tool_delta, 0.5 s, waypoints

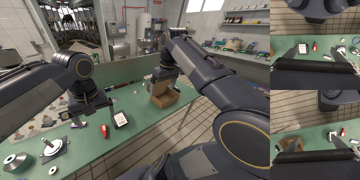R 136 273 359, 0 100 0, -91 0 -42, 110. L -151 310 215, 0 100 0, -91 0 -42, 110. Base. Camera 1544, 0 61 80, 100 0 0

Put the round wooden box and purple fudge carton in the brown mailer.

R499502499500500500500 L499502500500500500500 B526631545
